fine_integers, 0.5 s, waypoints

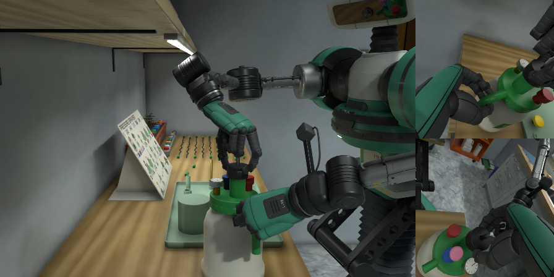R 428 119 263, -1 1 -100, -73 69 1, 37, tips 15 20 124, 24 74 125, 6 72 125, -10 41 61, -21 40 55. L 410 195 179, -9 -81 -58, -99 -1 17, 10, tips 15 -34 124, 25 -60 126, 6 -60 125, -10 -43 56, -22 -42 51. Base. Camera 622 859 474, -17 -96 -20, -98 17 1
42782,11945,26275,12399,-28848,-157,3729,1495,2041,12417,2394,7366,12545,627,7172,12514,-962,4084,6083,-2119,3999,5512,41019,19507,17920,16839,-15311,6854,1048,1496,-3439,12398,2520,-6022,12550,629,-5953,12519,-1039,-4330,5565,-2196,-4168,5119,0,0,0

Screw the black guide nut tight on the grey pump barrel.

42753,11869,25962,1255,-31361,47,2259,1595,2583,12339,2312,6818,12453,638,6932,12485,-977,4041,6124,-2106,3931,5503,41037,19484,17992,16820,-15332,6854,0,1870,-6643,10896,2088,-4341,11846,523,-4398,11722,-1062,-4365,5535,-2125,-4078,5198,2,10,2
